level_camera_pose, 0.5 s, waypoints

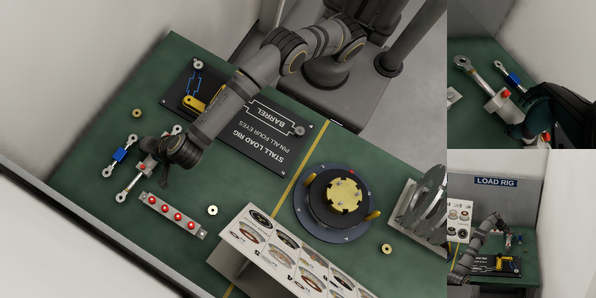R -143 1030 342, 0 100 0, -82 -1 58, 45, tips 13 11 104, 17 70 105, 3 68 105. Base. Camera 1066, 4 94 33, 100 -4 0
R464757336500600500418499558045t500500500i500500500m500500500 B500500500

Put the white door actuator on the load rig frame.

R464762336500600500418500558029t500507500i500490500m500491500
